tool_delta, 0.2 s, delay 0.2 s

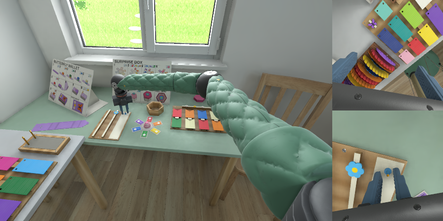R -261 596 774, 0 100 0, 92 0 38, 22. L -709 248 -8, 0 100 0, 90 0 43, 110. Head -25 37. Camera 626, 0 60 80, 100 -1 0

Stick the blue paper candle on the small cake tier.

R500501504500500500500 L500500500
